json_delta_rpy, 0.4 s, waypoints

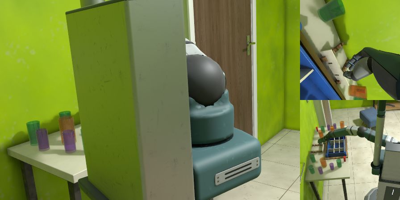R 247 798 81, 46 22 -86, -33 94 7, 13, tips 15 33 125, 21 60 126, 5 60 125. Base. Camera -342 -486 411, 51 83 -22, 84 -53 -8

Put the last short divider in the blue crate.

{"arm": {"position": {"x": 2.0, "y": 0.4, "z": -37.6}, "rotation": {"roll": 0.1, "pitch": 0.4, "yaw": -0.5}, "grip": 0.14, "thumb": {"thumb_x": 0.0, "thumb_y": 0.1, "thumb_z": 0.0}, "index": {"index_x": 0.0, "index_y": -0.1, "index_z": 0.0}, "middle": {"middle_x": 0.0, "middle_y": -0.1, "middle_z": 0.0}}, "base": {"forward": 0.1, "left": 0.0, "turn_left": 0.0}}
